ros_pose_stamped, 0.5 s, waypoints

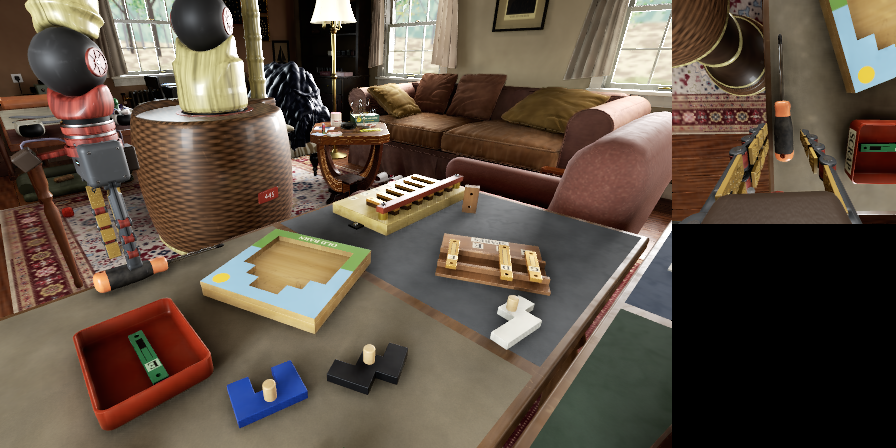R 258 -355 60, 0 0 -100, 99 -13 0, 52. Camera 850 -544 348, -57 70 -43, 78 63 -1
pose: {position: {x: 0.2578, y: -0.3549, z: 0.0598}, orientation: {x: -0.752, y: -0.659, z: -0.003, w: 0.001}}
gripper: {position: 0.0518}

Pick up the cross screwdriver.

pose: {position: {x: 0.2562, y: -0.3562, z: 0.0238}, orientation: {x: -0.752, y: -0.659, z: -0.001, w: -0.002}}
gripper: {position: 0.0301}
